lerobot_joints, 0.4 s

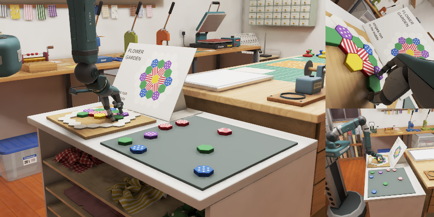R joints -36 63 116 -49 -13, 470 311 35, 26 2 -96, 66 72 20, 32, tips 15 14 124, 15 80 125, 7 43 70. Torso joints 748. Base. Camera 137 -961 399, 36 90 -25, 92 -38 -1
{"j1.pos": -36.5, "j2.pos": 63.2, "j3.pos": 116.1, "j4.pos": -48.7, "j5.pos": -13.4, "grip.pos": 34, "thumb_x.pos": 14.6, "thumb_y.pos": 14.5, "thumb_z.pos": 124.0, "index_x.pos": 15.0, "index_y.pos": 80.3, "index_z.pos": 125.4, "middle_x.pos": 6.6, "middle_y.pos": 43.3, "middle_z.pos": 69.8, "t1.pos": 747.6, "forward.pos": 0.0, "left.pos": 0.0, "turn_left.pos": 0.0}

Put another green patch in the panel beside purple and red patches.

{"j1.pos": -36.4, "j2.pos": 62.3, "j3.pos": 116.8, "j4.pos": -48.5, "j5.pos": -13.4, "grip.pos": 38, "thumb_x.pos": 15.7, "thumb_y.pos": 9.8, "thumb_z.pos": 124.5, "index_x.pos": 15.0, "index_y.pos": 80.1, "index_z.pos": 125.5, "middle_x.pos": 6.6, "middle_y.pos": 43.2, "middle_z.pos": 74.2, "t1.pos": 747.6, "forward.pos": 0.1, "left.pos": 0.0, "turn_left.pos": 0.0}
